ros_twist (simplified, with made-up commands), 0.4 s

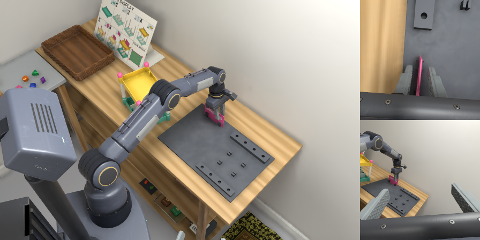R 301 -157 446, 60 80 -7, 74 -52 43, 110. L 607 484 80, 12 -21 -97, -87 -49 0, 26. Base. Camera 174 -429 1327, 16 59 -79, 97 -26 0

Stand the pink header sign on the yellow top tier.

right_twist: {linear: {x: 0.000, y: 0.000, z: 0.000}, angular: {x: 0.00, y: 0.00, z: 0.00}}
right_gripper: {position: 0.110}
left_twist: {linear: {x: -0.001, y: 0.000, z: -0.001}, angular: {x: 0.00, y: 0.00, z: 0.00}}
left_gripper: {position: 0.000}
cmd_vel: {linear: {x: 0.000, y: 0.000}, angular: {z: 0.000}}
